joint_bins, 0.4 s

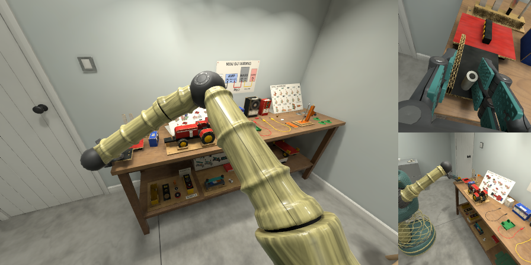R joints 118 1 59 100 54 68 115, 811 212 82, 83 -1 -56, -2 -100 -1, 34. Torso joints 476. Base. Head -19 30. Camera 136 -30 549, 82 -28 -51, -33 -95 0

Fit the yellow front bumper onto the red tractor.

129 128 128 128 129 128 128 73 128 128 128 128 128 128
